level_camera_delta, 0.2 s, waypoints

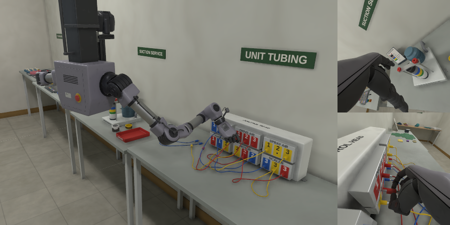R 383 611 1361, 38 89 25, 39 9 -91, 2, tips 15 34 108, 22 57 110, 5 45 63, -12 43 56, -28 40 51. L -545 431 2017, -22 94 27, -49 14 -86, 96, tips 15 12 123, 26 -105 124, 5 -106 125, -16 -106 122, -40 -102 103. Base. Camera 730, 0 31 95, 100 -1 0

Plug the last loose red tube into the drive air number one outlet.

R501502503502506498498t502505499i500495498m500499501r500499501l501498501 L500500500499501499500 B500500501
